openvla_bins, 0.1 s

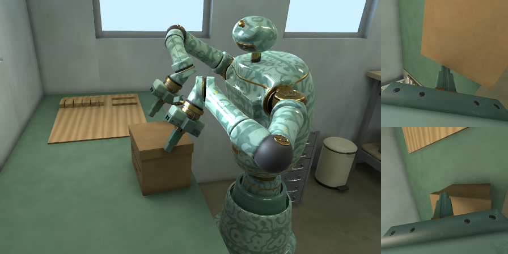R -146 -53 1091, -60 75 28, 74 38 56, 0. L -68 63 889, -53 84 13, 78 42 47, 0. Base. Camera 617, 4 -90 -43

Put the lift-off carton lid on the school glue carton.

128 128 129 128 128 128 0 129 129 126 128 128 128 0 128 128 128
